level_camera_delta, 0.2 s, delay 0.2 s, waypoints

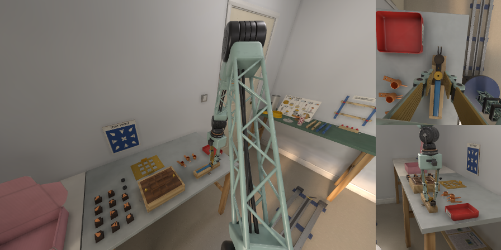R 202 719 734, 0 100 0, 49 0 -87, 33. Camera 801, 0 48 88, 100 0 0

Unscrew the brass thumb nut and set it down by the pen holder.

R500500500500577500500
